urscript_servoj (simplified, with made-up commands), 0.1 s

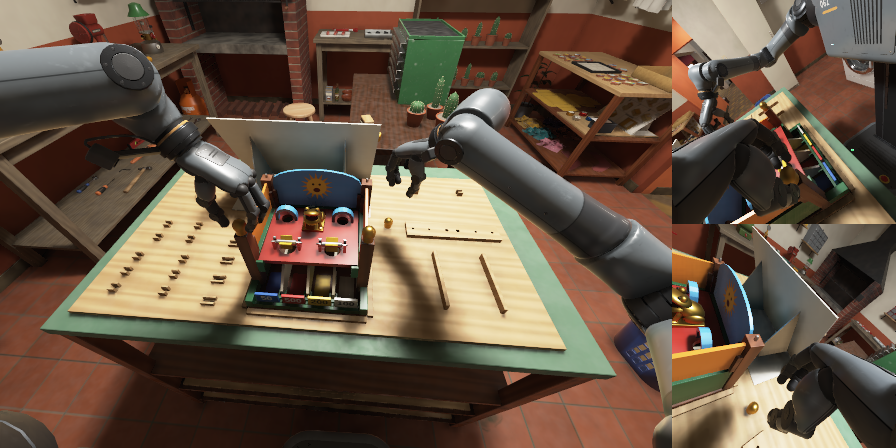R joints 50 54 -36 109 64 -74 21, 622 -129 172, -1 1 -100, 83 56 0, 36, tips 17 21 124, 26 73 125, 6 73 125, -13 40 67. L joints 109 95 -96 122 143 -66 -54, 438 193 222, -8 2 -100, 3 100 2, 31, tips 17 -22 123, 26 -69 124, 6 -69 124, -13 -42 60. Torso joints 625. Base. Head 3 46. Camera 131 4 541, 70 3 -72, 5 -100 0
right: servoj([0.8754, 0.9408, -0.6347, 1.8968, 1.1212, -1.2863, 0.3612])
right: rq_move(161)
right: set_thumb([0.017, 0.021, 0.124])
right: set_index([0.026, 0.073, 0.125])
right: set_middle([0.006, 0.073, 0.125])
right: set_ring([-0.013, 0.040, 0.067])
left: servoj([1.8958, 1.6639, -1.6806, 2.1206, 2.5004, -1.1522, -0.9369])
left: rq_move(173)
left: set_thumb([0.017, -0.022, 0.123])
left: set_index([0.026, -0.069, 0.124])
left: set_middle([0.006, -0.069, 0.124])
left: set_ring([-0.013, -0.042, 0.060])
set_torso([0.625])
set_base([0.000, 0.000, 0.0000])
set_head([0.0496, 0.8002])

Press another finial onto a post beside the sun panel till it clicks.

right: servoj([0.8453, 0.8804, -0.7051, 1.8394, 0.9922, -1.2187, 0.4195])
right: set_index([0.026, 0.072, 0.125])
right: set_middle([0.006, 0.073, 0.124])
left: rq_move(167)
left: set_thumb([0.017, -0.021, 0.123])
left: set_index([0.025, -0.072, 0.124])
left: set_middle([0.006, -0.071, 0.124])
left: set_ring([-0.013, -0.041, 0.064])
set_base([0.000, 0.000, -0.0007])
set_head([0.0480, 0.7998])
